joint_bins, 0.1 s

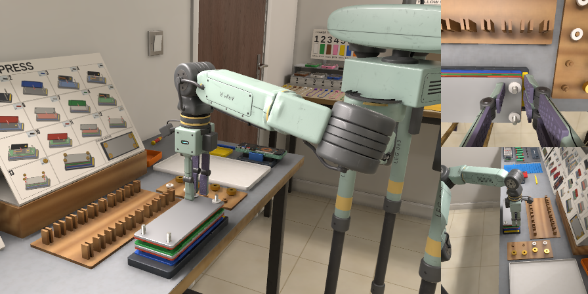R joints -38 104 76 119 71 95 -24, 593 -168 928, 0 0 -100, -87 -50 0, 29. Torso joints 617. Base. Camera 1034 572 1306, -54 -78 -31, -83 56 3

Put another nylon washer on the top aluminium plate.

128 133 127 126 123 127 94 61 128 128 128 128
